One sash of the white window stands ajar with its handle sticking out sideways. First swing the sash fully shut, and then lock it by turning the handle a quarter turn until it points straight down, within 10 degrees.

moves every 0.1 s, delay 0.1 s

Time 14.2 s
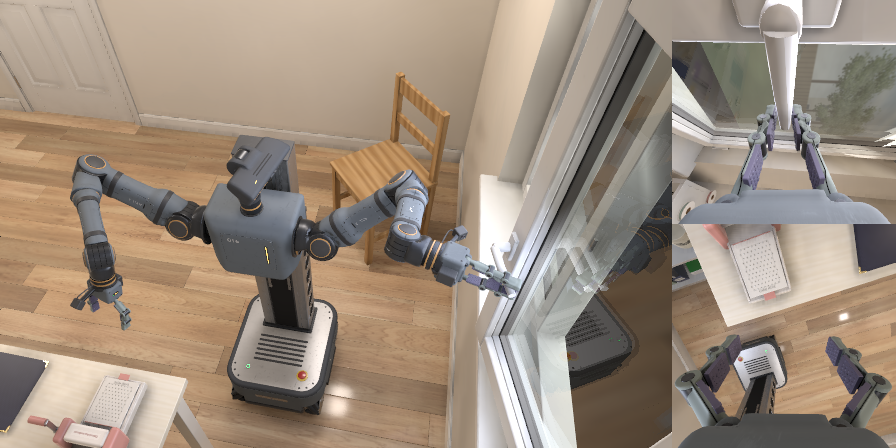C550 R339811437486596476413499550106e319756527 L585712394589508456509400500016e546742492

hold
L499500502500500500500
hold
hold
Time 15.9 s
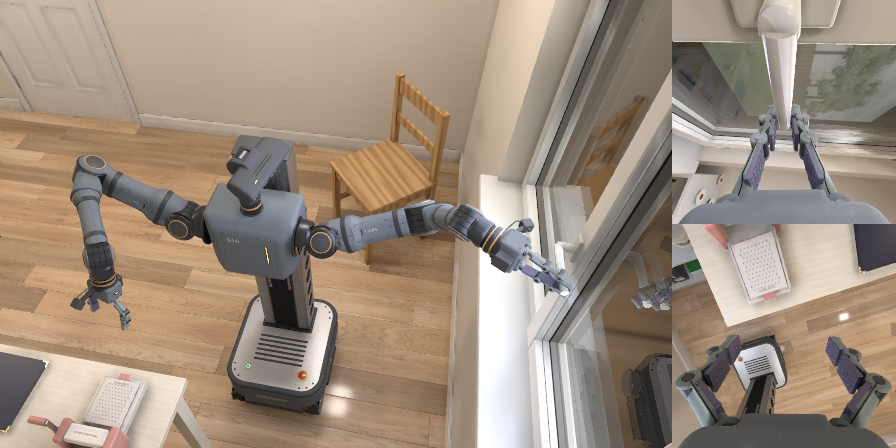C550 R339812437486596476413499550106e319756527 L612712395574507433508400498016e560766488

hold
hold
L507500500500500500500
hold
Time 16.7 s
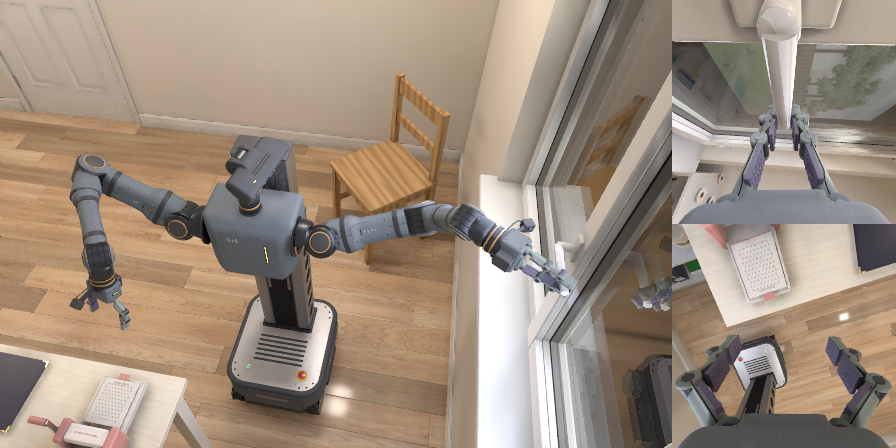C550 R338812437486596476413499550106e320755527 L612712395574507433508400498015e560767487

L510512500504498500500
L510515500506498500500
L511518500509498500500
L511521501512498500500
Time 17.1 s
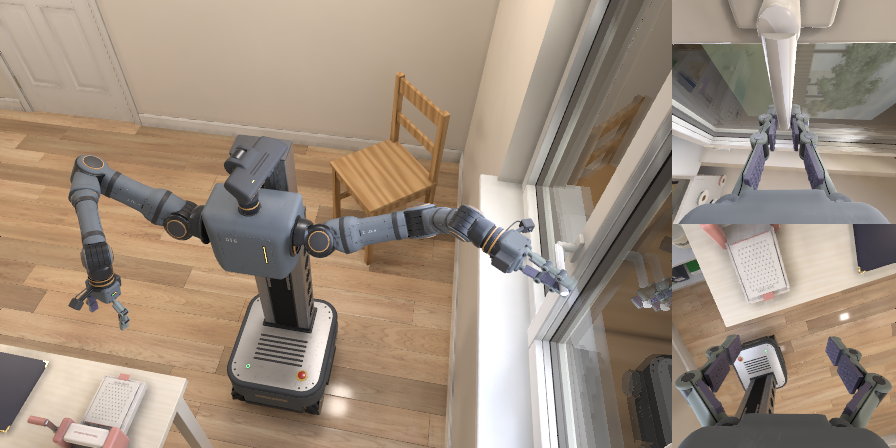C550 R338812437486596476413500550106e319755527 L612713395574508434505400494016e561769486

L511523502515498500500
L511526504518498499500
L512528506520498499500
L512529508522498498500
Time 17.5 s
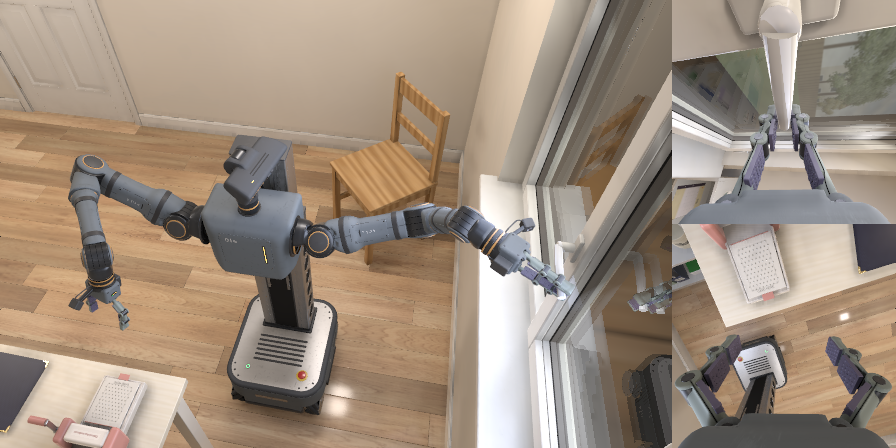C550 R338812437486596476413500550106e320755527 L612717395575516436501403478016e561768486

L512529510523498498500
L513528512523498498500
L513527513523497498500
L512526516523497498500
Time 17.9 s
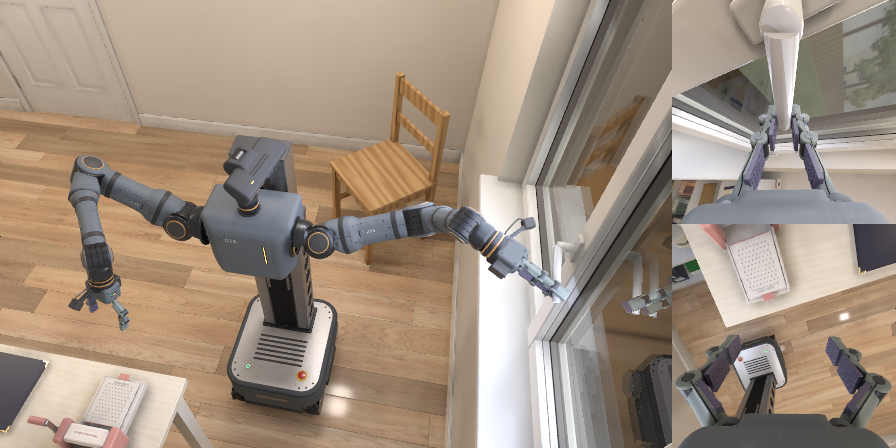C550 R338812437486596476413500550106e320755527 L613723397576527441496411454015e560766487

L510526518523497498500
L509525520523497498500
R504497502 L508523521522497498500
L508521522522497498500
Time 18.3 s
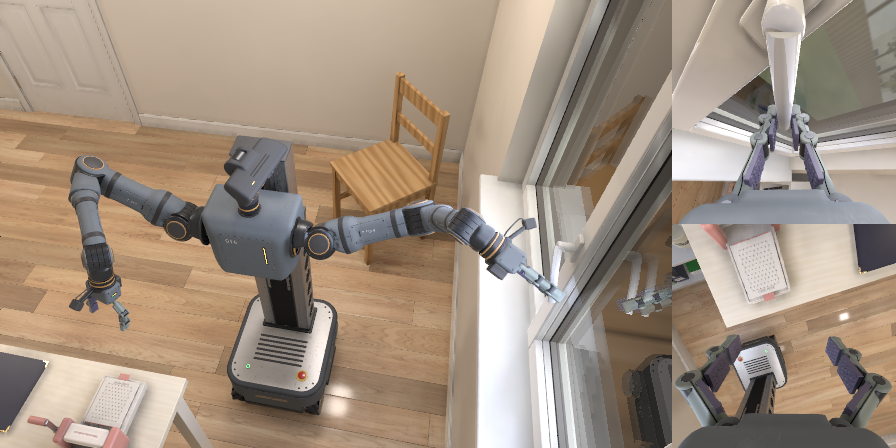C550 R338812437486596477413499550106e319756527 L614730402578539452491430429016e560765488

L509519523521497498500
L509518524521497498500
L510516525521497498500
L510515527521497497500
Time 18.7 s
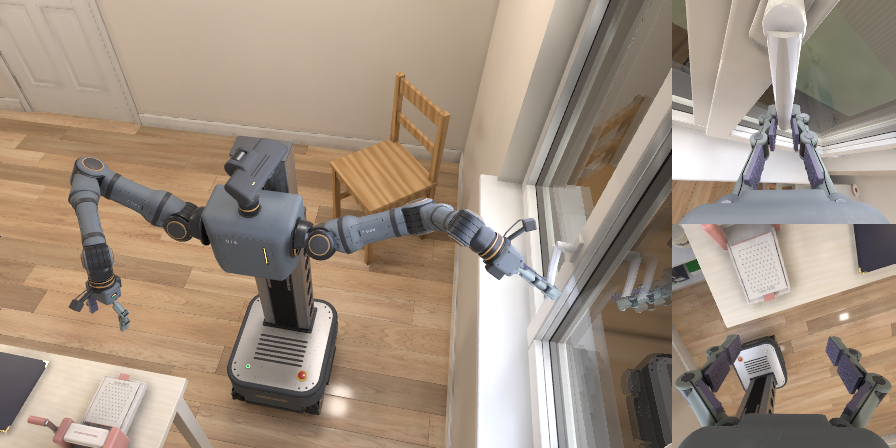C550 R338812436486596477413499550106e319757527 L615734407581546463488450414016e559763488

L511514528521497497500
L511512529521497497500
L511510529521497497500
L511509530521497497500
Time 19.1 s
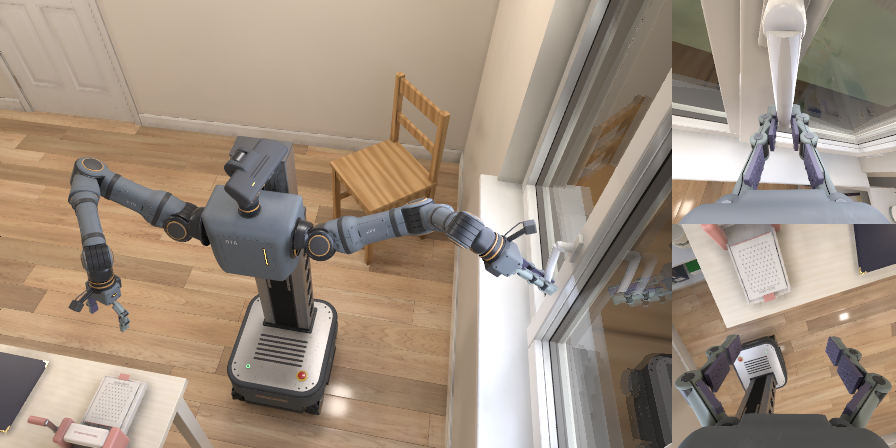C550 R338812436486596477413499550106e319757527 L616736412583549473487471405016e559763488

L511507530521496497500
L511506529519496497500
L510504527516496497500
L509504523511497499500
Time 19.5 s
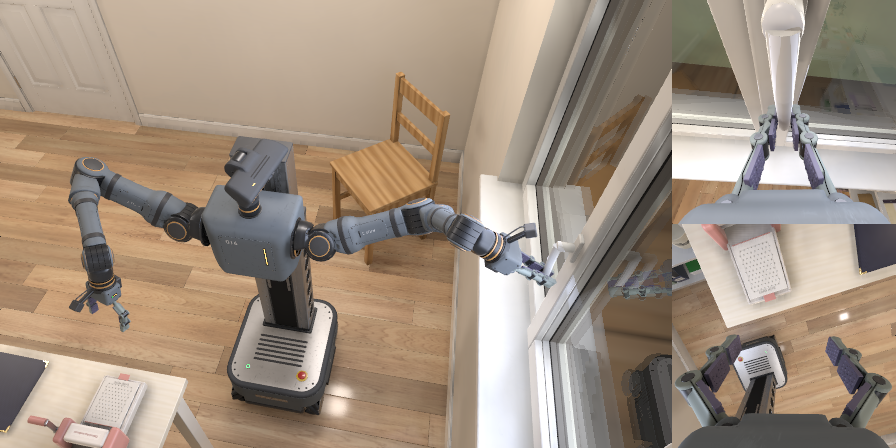C550 R338812436486596477413499550106e319756527 L617737418586549486486496401016e559763488

hold
hold
hold
L504503512501497501534
L502503509501497501540
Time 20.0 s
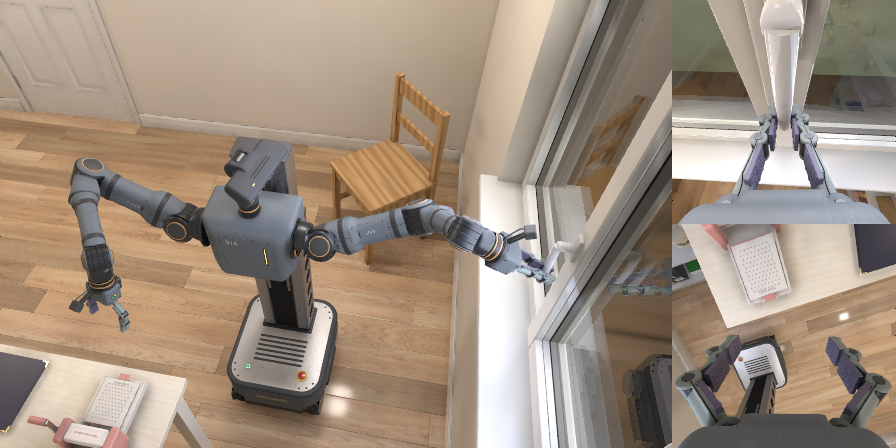C550 R338812436486596477413499550106e319757527 L617737419586549488486499401015e559763487

L497502508501497501540
L490499508501497501540
L476493505501498500540
L462487502501499500540
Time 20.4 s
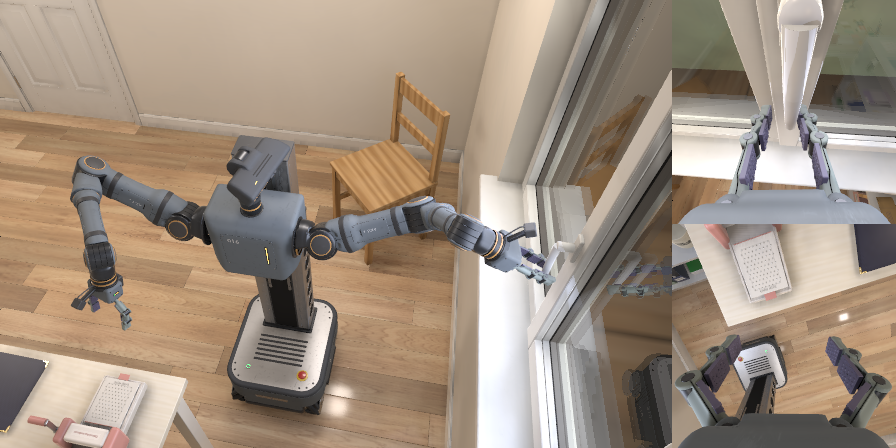C550 R340811437485596476413499549106e319756527 L617737422586550490489499401043e558760489

L453483501501500499540
L453483503501500500540
L460485506500500500530
L469488507
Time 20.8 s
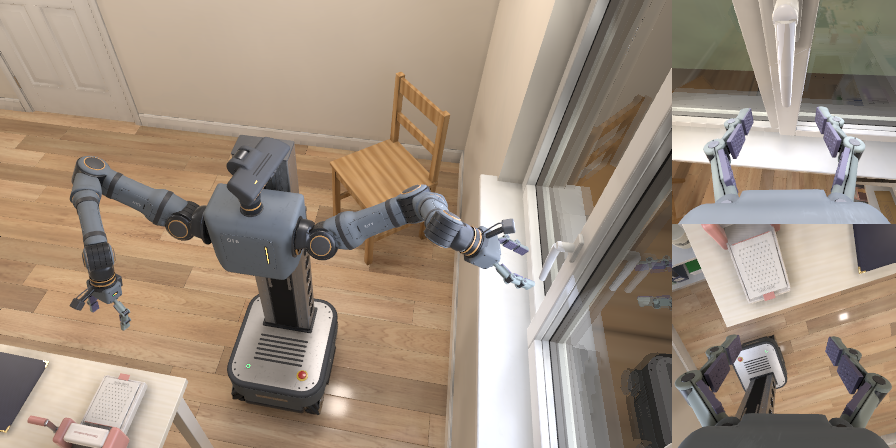C550 R338812437485596477413499550106e319757527 L600731421586549491489500401103e553751492

L482493507
hold
hold
L500499501
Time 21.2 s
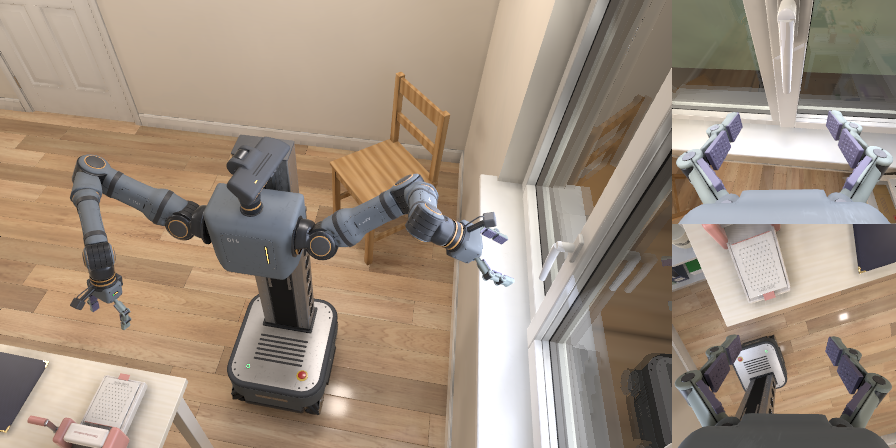C550 R339812437486596477413499550106e319756527 L595730423586550491489500401106e551748494

hold
hold
hold
hold
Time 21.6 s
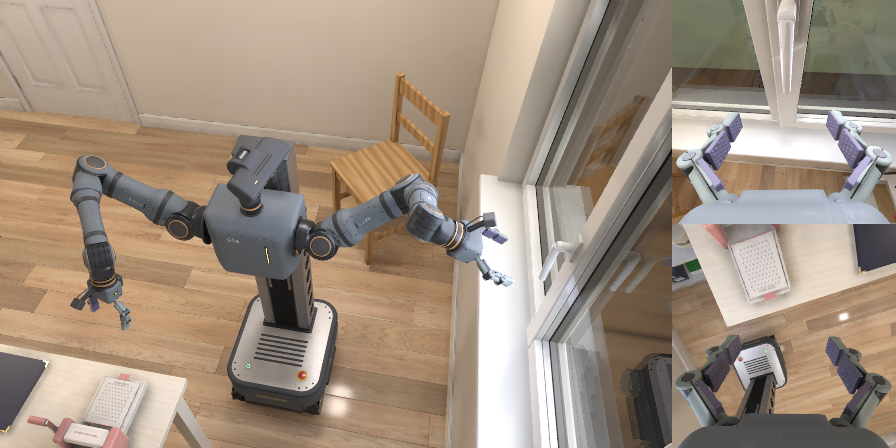C550 R339811437486596476413499550106e319756527 L595730423586550491489500401106e550748494

hold
hold
hold
hold
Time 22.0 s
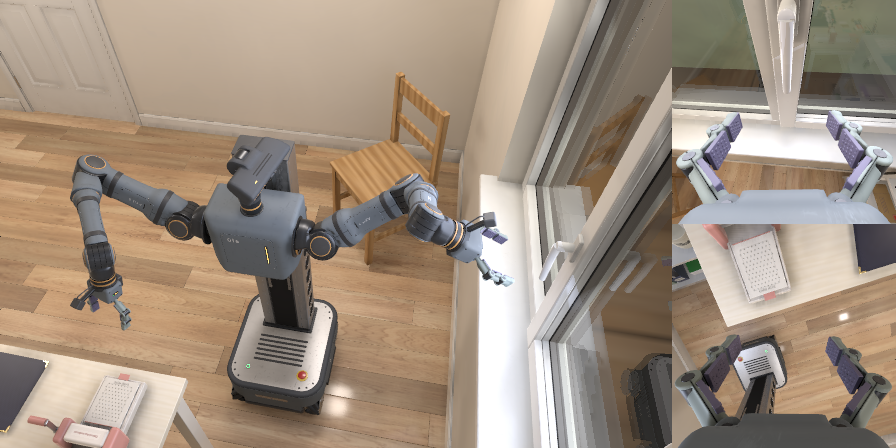C550 R339811437486596476413499550106e319756527 L595730423586550491489500401106e550748494

hold
hold
hold
hold
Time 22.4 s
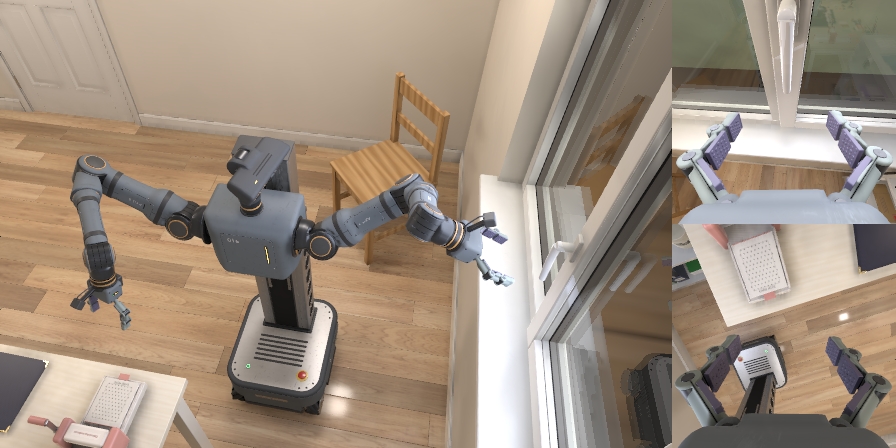C550 R339811437486596476413499550106e319756527 L595730423586550491489500401106e550748494

done
